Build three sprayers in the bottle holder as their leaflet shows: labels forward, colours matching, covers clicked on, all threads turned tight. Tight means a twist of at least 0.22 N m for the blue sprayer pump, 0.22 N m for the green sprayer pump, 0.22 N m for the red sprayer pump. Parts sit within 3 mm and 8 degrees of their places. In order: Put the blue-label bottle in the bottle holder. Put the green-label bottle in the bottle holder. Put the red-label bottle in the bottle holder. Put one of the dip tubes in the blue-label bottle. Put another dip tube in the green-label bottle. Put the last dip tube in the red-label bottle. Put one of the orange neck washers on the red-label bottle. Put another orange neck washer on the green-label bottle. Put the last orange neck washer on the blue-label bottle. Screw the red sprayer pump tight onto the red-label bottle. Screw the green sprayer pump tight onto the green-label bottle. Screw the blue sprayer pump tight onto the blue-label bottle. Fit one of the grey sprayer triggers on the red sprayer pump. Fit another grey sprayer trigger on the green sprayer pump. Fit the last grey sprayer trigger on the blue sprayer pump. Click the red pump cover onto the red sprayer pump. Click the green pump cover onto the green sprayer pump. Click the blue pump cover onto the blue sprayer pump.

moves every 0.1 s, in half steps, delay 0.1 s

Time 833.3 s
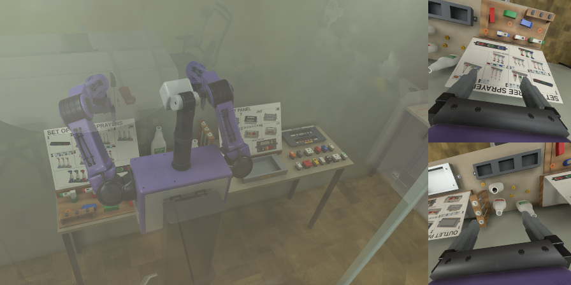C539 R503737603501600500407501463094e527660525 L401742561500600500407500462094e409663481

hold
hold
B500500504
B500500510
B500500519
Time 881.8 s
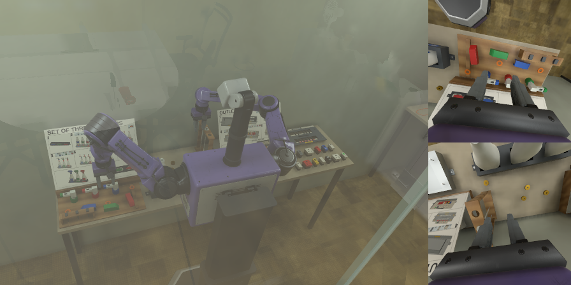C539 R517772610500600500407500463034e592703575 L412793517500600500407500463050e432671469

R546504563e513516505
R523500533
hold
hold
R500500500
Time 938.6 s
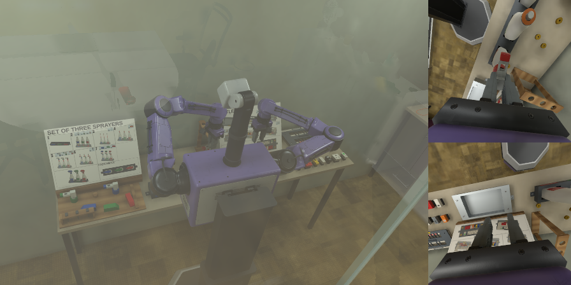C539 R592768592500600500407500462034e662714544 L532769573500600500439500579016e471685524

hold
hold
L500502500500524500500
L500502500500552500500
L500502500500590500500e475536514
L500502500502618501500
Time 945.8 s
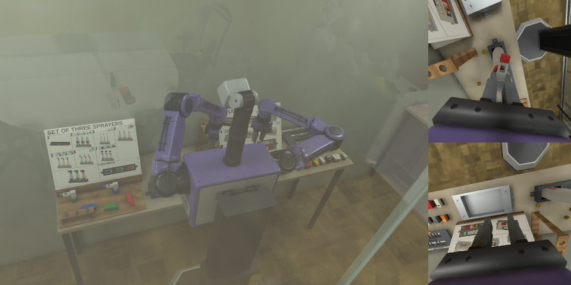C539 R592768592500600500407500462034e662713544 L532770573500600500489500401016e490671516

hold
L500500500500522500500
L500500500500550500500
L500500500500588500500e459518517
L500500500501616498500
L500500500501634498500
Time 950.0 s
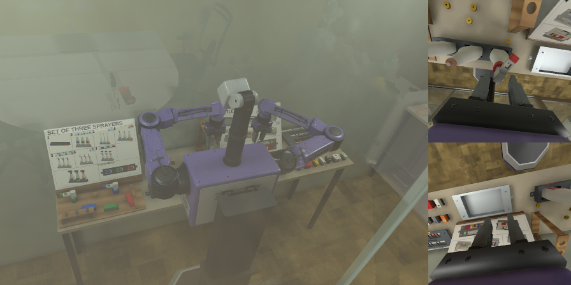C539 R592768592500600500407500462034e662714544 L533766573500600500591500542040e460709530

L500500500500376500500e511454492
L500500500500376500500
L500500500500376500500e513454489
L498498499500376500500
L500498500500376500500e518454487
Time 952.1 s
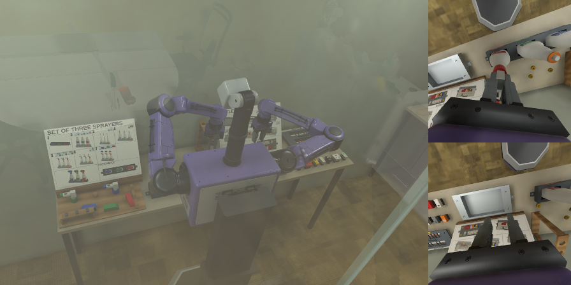C539 R592768592500600500407500462034e662714544 L533771573500600500401500511016e474682523

L500500500500552500500
L500500500500590500500e472536515
L500500500500618500500
L498500499500636500500e460556520
L498500499500642500500
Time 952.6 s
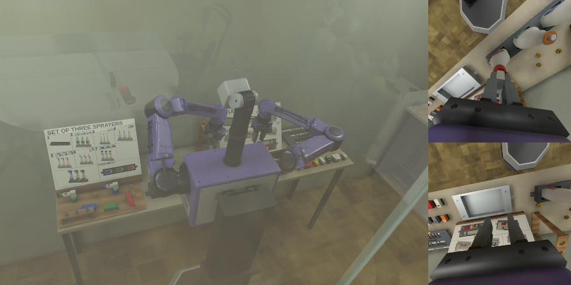C539 R593768592500600500407500462034e662714544 L533771573500600500415500553016e470687525

L500500500500644500500e468558517
L500500500498646499500
L500502500498646499500e476562515
L500502500498646499500
L501502498498644499500e480566512
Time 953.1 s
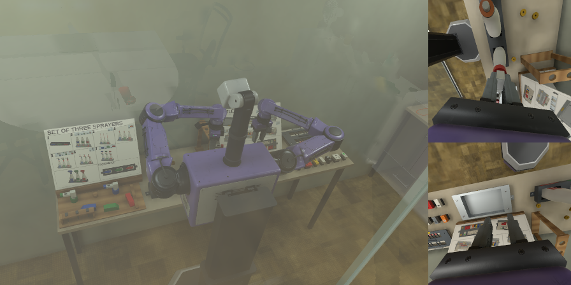C539 R592768592500600500407500462034e662714544 L532771573500600500508500600016e463698529

L501500498498644499500
L501500498498644499500e486564509
L501500498498646499500
L501502498498646499500e492558502
Re500502500 L501502498498646499500
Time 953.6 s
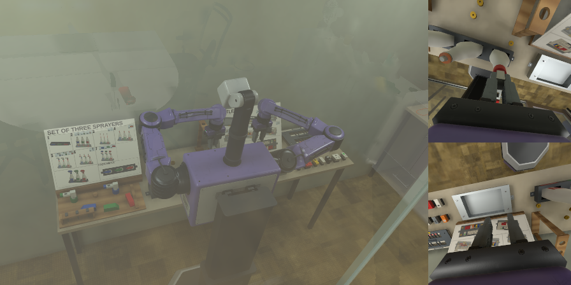C539 R592768592500600500407500462034e662714544 L533771573499600500592501538016e460712531

L499502497498644499500e496560503
L501500498498644499500
L498502499498634499500e500556500
Re500500500 L500500500498620499500
L501500498498592499500
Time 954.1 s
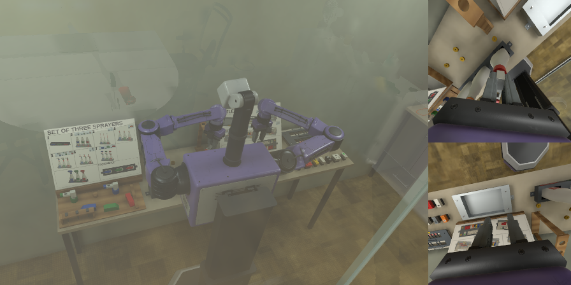C539 R592768592500600500407500462034e662714544 L532771573499600501577501436016e460723531

L501500498498564499500e505528498
L501502498498544499500
L501500498498536499500
L501500498498534499500
L500500500498532499500
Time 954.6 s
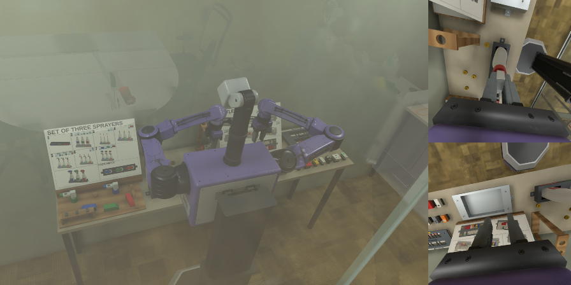C539 R592768592500600500407500462034e662713544 L533771573500600500535501406016e461729531

L500500500498524499500
hold
hold
L500500500500498500500
hold
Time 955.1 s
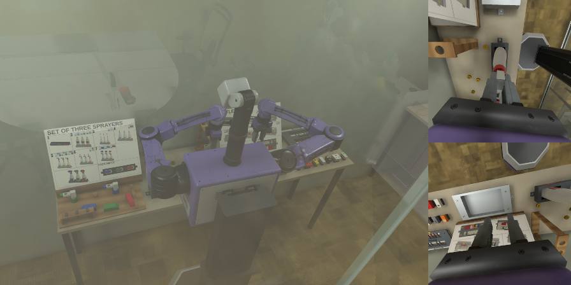C539 R592768592500600500407500462034e662713544 L532771573500600500522500402016e461730531

hold
hold
hold
L498498499500492500500
L498498499500484500500
L500498500500478500500
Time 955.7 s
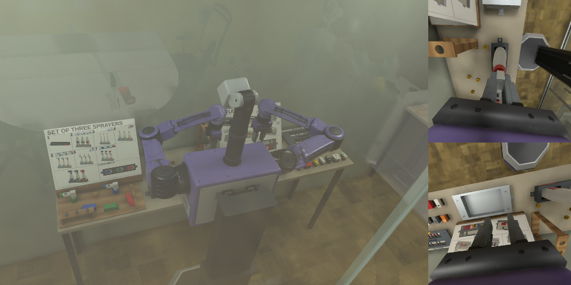C539 R592768592500600500407500462034e662713544 L533771573500600500524500403016e461730531

L500500500500478500500
L500498500500484500500
hold
hold
hold
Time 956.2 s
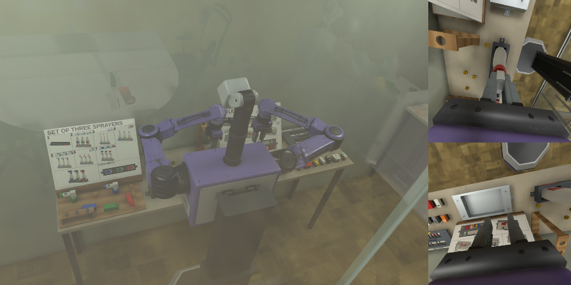C539 R592768592500600500407500462034e662713544 L532771573500600500536500407016e461728531

L500500500500500500518
hold
hold
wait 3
L501478498
L499452497e499472502
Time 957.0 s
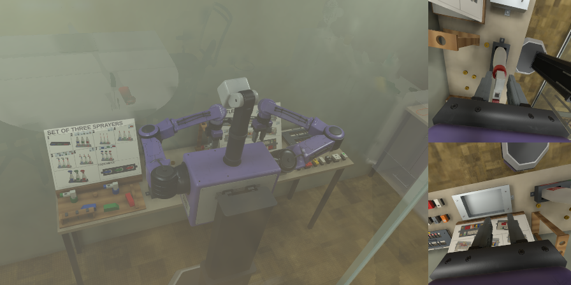C539 R592768592500600500407500462034e662713544 L532771573500600500537500407034e461728531

L493414496500492500500e495444502
L477398492500476500500e483424493
Re500500500 L441424482500436500500e445424475
L405474470500396500500e409442454
L376516461500368500500e387460435
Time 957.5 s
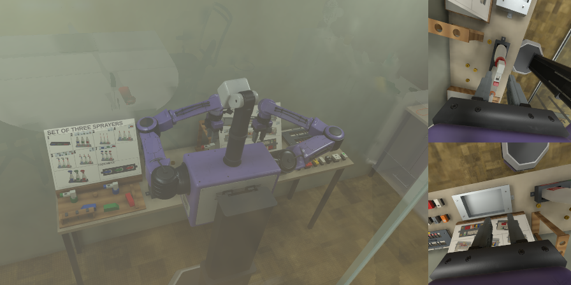C539 R593769592500600500407500462034e662714544 L529756572500600500549500413034e458716530

L366536458498356499500e386472424
L365542456498354499500e392478413
L369542457498354499500e402482407
L370544456497354501500e409486399
L370544456497354501500e419488396
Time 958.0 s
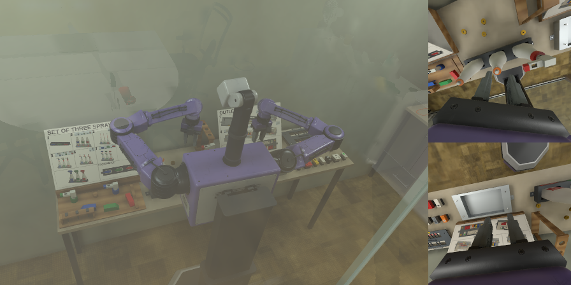C539 R592768592500600500407500462034e662713544 L501761564500600501600500498034e434710514

L367544456497354501500e431494395
L367544456499354502500e439502393
L367546456499354502500e445512390
L367546456499354502500
L367548456498354499500
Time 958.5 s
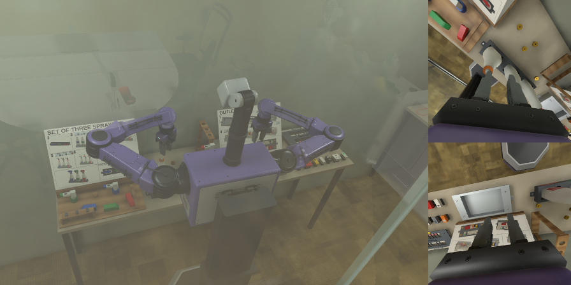C539 R592768592500600500407500462034e662713544 L473770554500600501547499588034e418709491

L367550456498354499500
L367552456497354501500e478530400
L367552456499354502500
L367552456499354502500
L369552457499354502500
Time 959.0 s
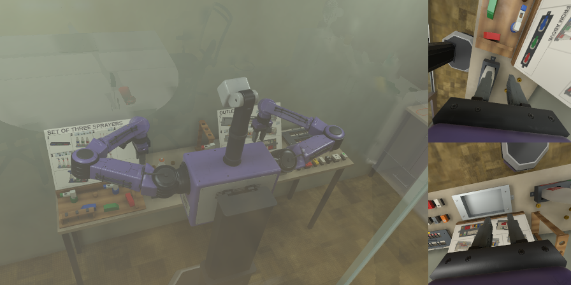C539 R592768592500600500407500462034e662713544 L444781545501600500442500582034e412714468

L369552457499354502500
L369552457497356501500
L369550457500356500500
L369550457500356500500
L370550458499356502500
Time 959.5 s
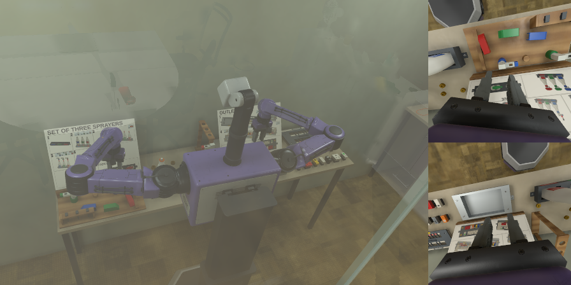C539 R592768592500600500407500462034e662713544 L415792536501600500401501485034e412719454

L369550457499356502500
L369550457499356502500e501510498
L370548458499356502500e500508509
L378546460500364500500e499506520
L389542466500378500500e498502529
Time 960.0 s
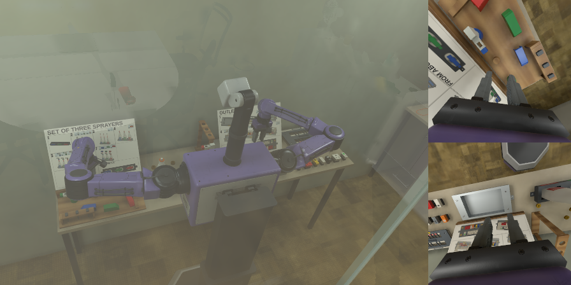C539 R592768592500600500407500462034e662713544 L387803527501600500469500405034e413721452

L414532475501404503500e498502529
L440522482501432503500e499502522
L468512492501464503500e501502512
hold
hold
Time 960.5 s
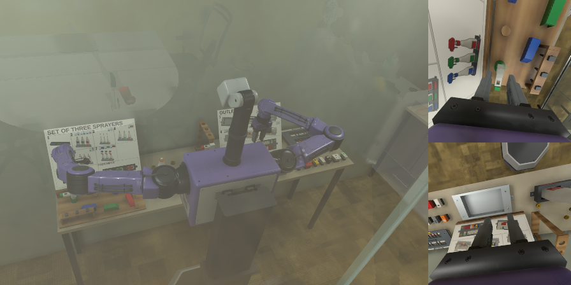C539 R592768592500600500407500462034e662713544 L369810521500600500537500407034e412721457

L500498500500500500500
hold
hold
L503516499
L504532500
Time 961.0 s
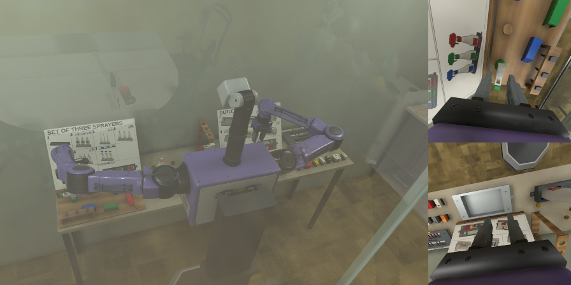C539 R592768592500600500407500462034e662713544 L368810521500600500538500407034e412721458

L505544498
L503546499
L501544498
L500540500
L500526500
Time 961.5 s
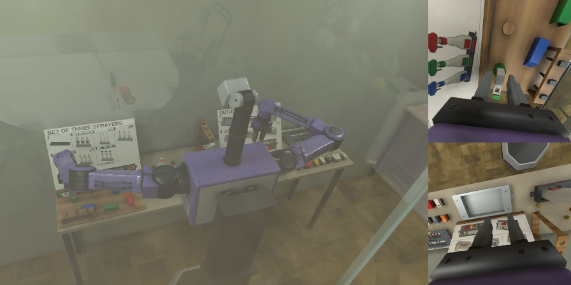C539 R592768592500600500407500462034e662713544 L369820521500600500538500407034e412723461

hold
hold
hold
L500500500500500500466
L500500500
hold
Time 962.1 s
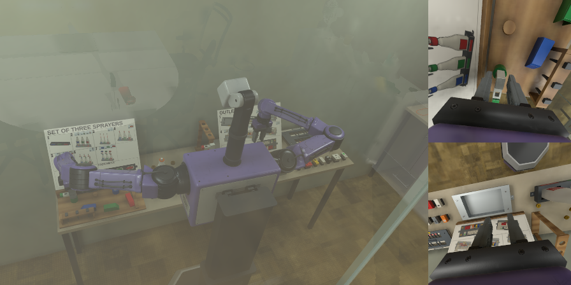C539 R592768592500600500407500462034e662713544 L369822521500600500538500407026e412724463

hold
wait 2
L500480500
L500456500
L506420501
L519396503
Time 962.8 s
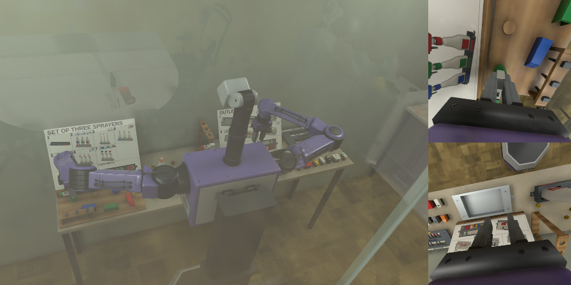C539 R592768592500600500407500462034e662713544 L369819521500600500538500407016e412723462

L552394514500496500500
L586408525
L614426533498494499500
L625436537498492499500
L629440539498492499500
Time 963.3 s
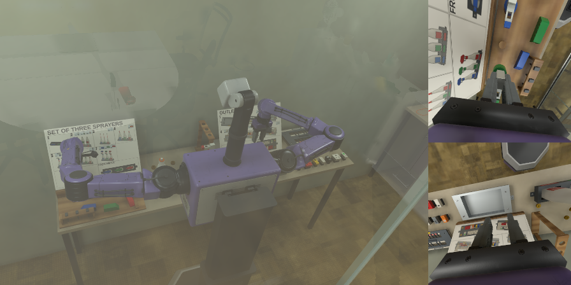C539 R592768592500600500407500462034e662713544 L381799524499600501540501408016e413721450

L631440538498492499500
L631438538499492497500
L631440538499492497500
L631440538501492498500
L627442538e493480539
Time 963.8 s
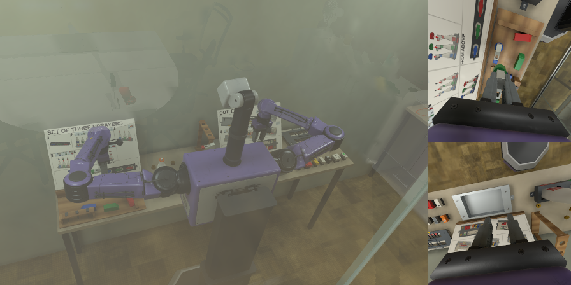C539 R592768592500600500407500462034e662713544 L409786532500600500545500411016e413719449

L607452529500494500500
L581464523499496497500
L563474518499496497500
L557476517e501466532
L562474519e507432538
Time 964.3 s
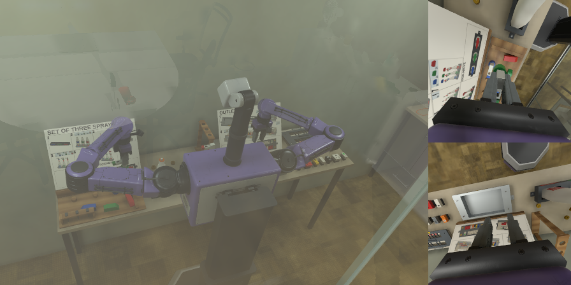C539 R593768592500600500407500462034e662713544 L431776539500600500549500413016e412715457

L575466522500496500500e523382551
L586458525500494500500e541354560
L600452528500492500500e564340568
L615450531500492500500e587344575
L626452535501492498500e608354582
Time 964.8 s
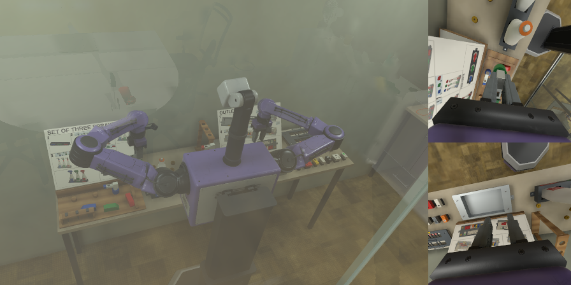C539 R592768592500600500407500462034e662713544 L448769544500600500551500414016e418691468

L635460540501492498500e621374583
L639472540501492498500e631398581
L643484542501492498500e637422579
L641492541501494498500e636442572
L638498539500494496500e631460565
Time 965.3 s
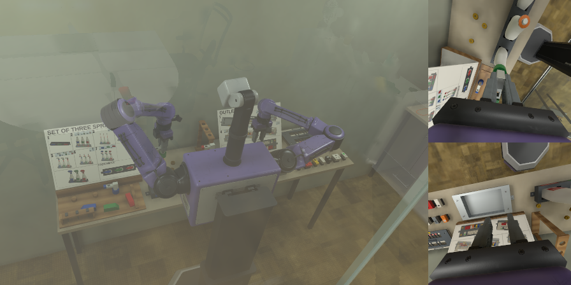C539 R592768592500600500407500462034e661713544 L476761552499600500557501418016e445664486

L619502532500496496500e611476550
L592502524e583488535
L556502514501498498500e550496520
L528502506e522498509
Le506500506
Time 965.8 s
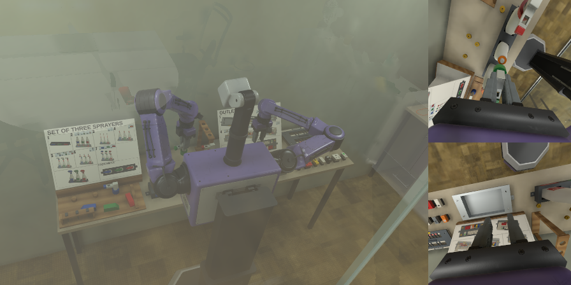C539 R593768592500600500407500462034e662713544 L499761559499600500560500420016e468658496

hold
hold
L503500499
L511504506
L517510511500498500500e522504514
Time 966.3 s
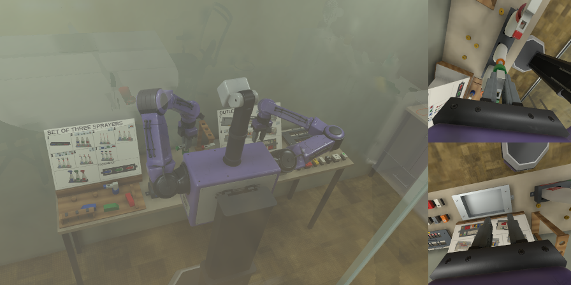C539 R592768592500600500407500462034e662713544 L500761559500600500561500420016e469658497

L516514513e530504516
L510514510e528500511
L506512506501498498500e521498507
L502510501e519498503
L500512500e519498503
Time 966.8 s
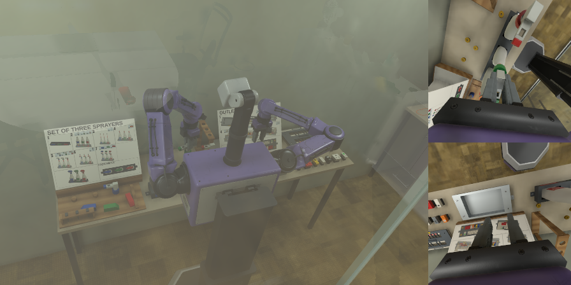C539 R593768592500600500407500462034e662713544 L503763561500600500561500421016e474659500

L498512499500500500500e519500503
L500516500e520502506
L500520500e520502509
L500524500e520504509
L499524497e519504510
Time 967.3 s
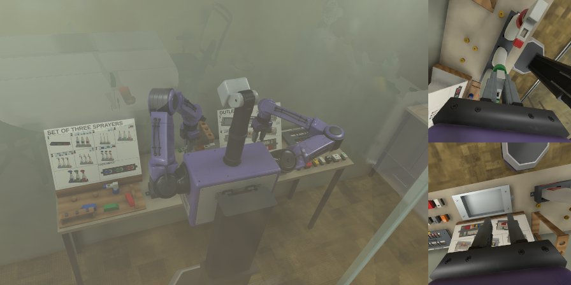C539 R592768592500600500407500462034e662713544 L503766561500600500562500421016e478659501

L499518497e514504508
hold
hold
hold
L500502500500524500500
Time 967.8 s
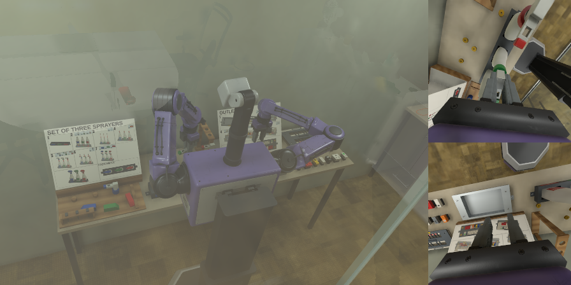C539 R593768592500600500407500462034e662713544 L503769561500600500562500421016e480659502

L500502500500552500500
L500502500500592500500e446516512
L500502500500620500500
L497502501500638500500
L497502501498646499500e417538519
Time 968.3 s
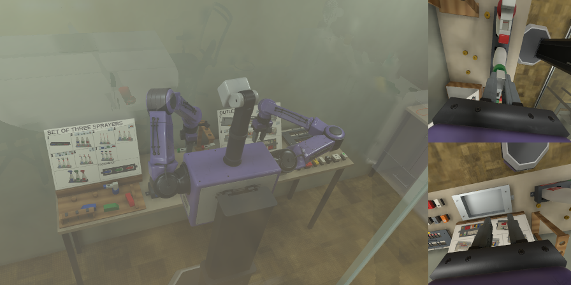C539 R593768592500600500407500462034e662713544 L503769561500600500521500402016e473661503

L498502499498648499500
L500502500498648499500e418552522
L498502499498646499500
L500502500498646499500e429558519
L500502500498646499500
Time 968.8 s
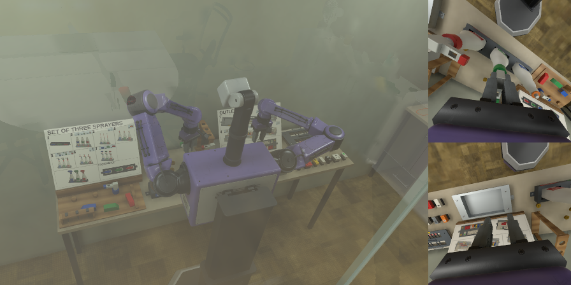C539 R592768592500600500407500462034e662713544 L503770561500600500422500437016e457670507

L500502500500648500500e441562516
L500502500498646499500
L500502500500646500500e450564514
L500502500500646500500
L500502500500648500500e460562511
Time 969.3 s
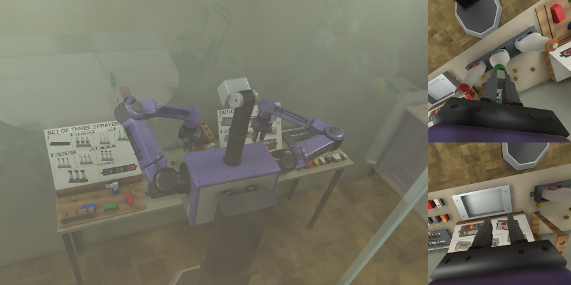C539 R592768592500600500407500462034e662713544 L503770561500600500409500542016e445682510

L500502500498648499500
L500502500500646500500e470560509
L500502500500646500500
L501502498500646500500e476562507
L501502498500646500500
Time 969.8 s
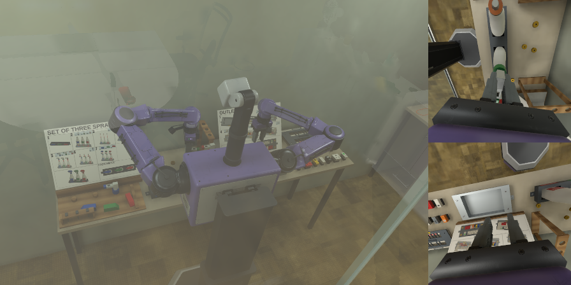C539 R592768592500600500407500462034e662713544 L503770561500600500497500600016e437694512

L501502498500646500500
L500502500498648499500e487556507
L500502500498648499500
L500502500498646499500e490560506
L499502497500646500500
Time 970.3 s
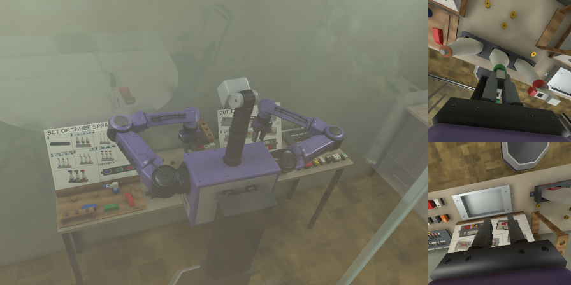C539 R592768592500600500407500462034e662713544 L503770561500600500589500546016e434706513

L499502497500646500500e495556504
L501502498500648500500
L500502500498646499500e502554505
L500502500498640499500
L500502500500618500500
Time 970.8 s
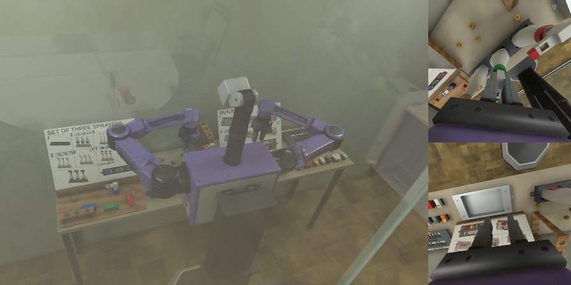C539 R592768592500600500407500462034e662713544 L502770561500600500581500441016e433718514

L501502498500590500500e502532501
L501502498500552500500
hold
hold
hold
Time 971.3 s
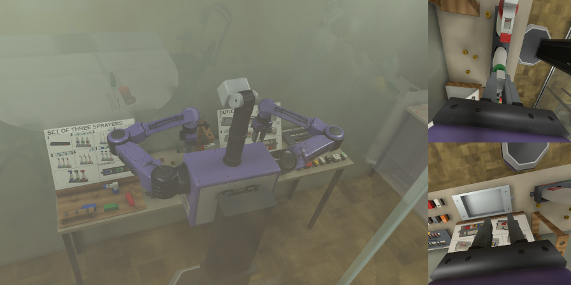C539 R592768592500600500407500462034e662713544 L502770561500600500532500405016e433724514

L500502500500500500524
hold
hold
hold
L500496500500498500500
L500488500500488500500
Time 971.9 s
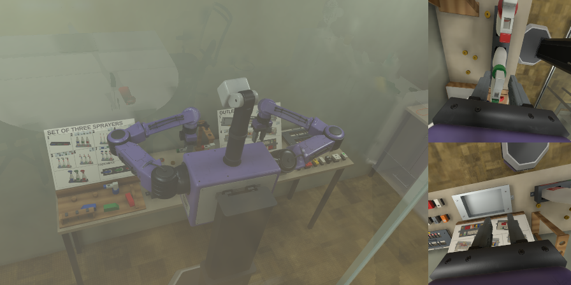C539 R592768592500600500407500462034e662713544 L502771561500600500531500405040e433724514

L500476500500472500500
L500472500500444500500
L500472500500416500500e499450497
L501482498500388500500e501454498
L501490498500372500500
